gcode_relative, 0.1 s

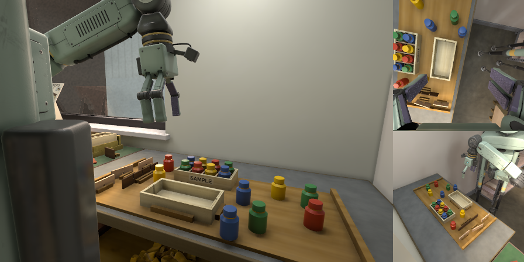R 467 -200 258, -4 -12 -99, -95 32 0, 120. Base. Camera 10 -215 310, 98 -11 -17, -11 -99 2

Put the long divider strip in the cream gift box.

M100 (base) 1.0 2.6 3.2
